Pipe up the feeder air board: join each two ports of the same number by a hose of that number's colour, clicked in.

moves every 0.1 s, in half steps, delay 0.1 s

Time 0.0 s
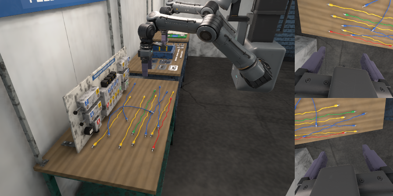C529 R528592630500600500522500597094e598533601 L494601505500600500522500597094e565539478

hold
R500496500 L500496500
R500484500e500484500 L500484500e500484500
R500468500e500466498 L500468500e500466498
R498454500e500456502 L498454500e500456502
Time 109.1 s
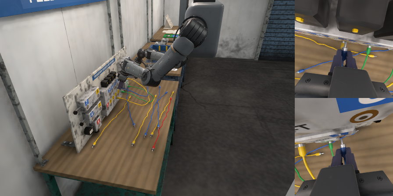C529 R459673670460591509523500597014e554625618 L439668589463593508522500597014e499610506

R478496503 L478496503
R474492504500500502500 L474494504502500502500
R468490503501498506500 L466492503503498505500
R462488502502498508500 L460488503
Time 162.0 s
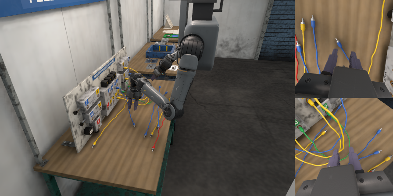C529 R507666621460579547574497567026e571626676 L467685534487595473406497534033e529650479

R522554489481516490500 L506574490497466495500
R517556492484512491500 L505578495497474497500
R511546493490508494500 L503564495500486498500
R505532497 L502544498500494498500
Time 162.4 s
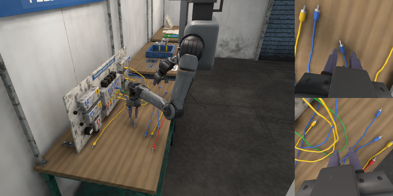C529 R511677619470586541580499560026e577629673 L468700532496595469401500515033e530650481

R500516500498500500500 L500520500
L498504502
hold
R502500498
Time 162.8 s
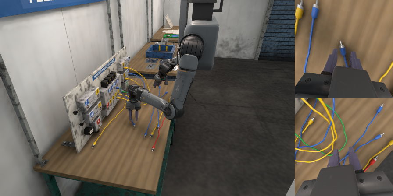C529 R511679620470587540580500560026e577629673 L468703532496595469401500514033e530650481

hold
hold
L498506500498492500491
L498512498498484500500
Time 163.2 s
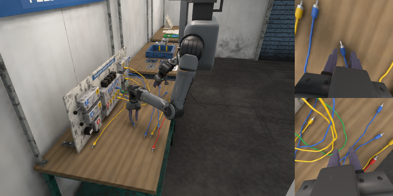C529 R511679619470587540580500560026e577629673 L468704532497595469401500511033e530650482

L498514500496476501500
L500516500496470499500
L502516500494466499500
L502516498494466499500
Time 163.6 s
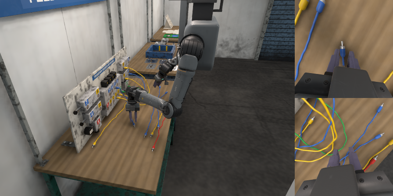C529 R511679619470587540580500560026e577629673 L468707532504594465401501490024e527650485

L502520498496470501500
L502522500496478501500
R500500500 L500522502498488500500
L500520500
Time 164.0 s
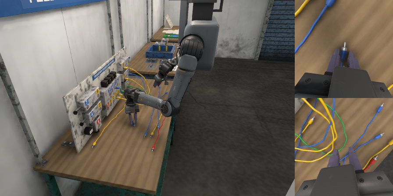C529 R511679619470587540580500560026e577629673 L468712532510593464404500473024e526650489

L500512498
hold
hold
L500500502500500500476
hold
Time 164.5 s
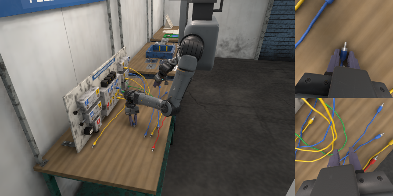C529 R511679619470587540580500560026e577629673 L468713532510593464404500473024e526650489

L500500500
hold
hold
hold
hold
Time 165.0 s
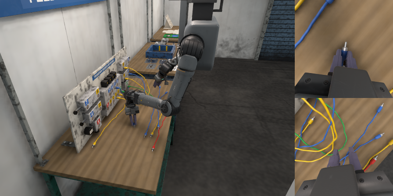C529 R511679619470587540580500560026e577629673 L468713532510593464404500473014e526650489

hold
R492502492 L502490483
R483504479 L506480462
R474508467500502500500 L508478437
R469510462498506498500 L509478424
